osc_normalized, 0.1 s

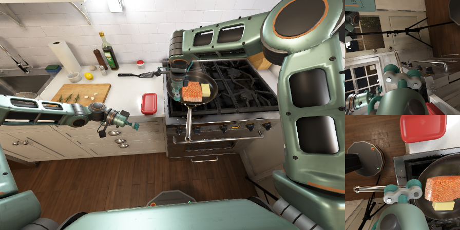R 577 -56 1122, 2 5 -100, 99 12 3, 40. L 448 132 1053, -29 -90 -33, 41 19 -89, 40. Camera 125 -5 1553, 61 -5 -79, -7 -100 0

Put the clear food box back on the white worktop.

[-0.056, -0.110, 0.055, -0.009, 0.006, 0.011, -1.00, 0.051, 0.010, -0.004, 0.053, -0.086, -0.024, -1.00]
